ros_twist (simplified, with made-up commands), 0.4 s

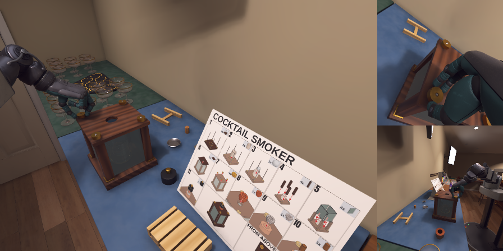R 641 395 1082, 0 -1 -100, 91 -41 0, 25, tips 15 26 122, 24 67 123, 5 65 122, -8 29 65, -18 31 56. Base. Camera 366 -294 1457, 65 52 -56, 61 -79 -2

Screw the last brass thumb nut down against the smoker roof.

twist: {linear: {x: 0.001, y: 0.004, z: -0.003}, angular: {x: -0.01, y: 0.02, z: 2.07}}
gripper: {position: 0.033}
thumb: {thumb_x: -0.001, thumb_y: -0.007, thumb_z: 0.001}
index: {index_x: 0.000, index_y: 0.007, index_z: 0.000}
middle: {middle_x: 0.001, middle_y: 0.010, middle_z: 0.000}
ring: {ring_x: 0.000, ring_y: 0.001, ring_z: 0.013}
little: {little_x: -0.001, little_y: 0.001, little_z: 0.011}
cmd_vel: {linear: {x: 0.000, y: 0.000}, angular: {z: 0.000}}
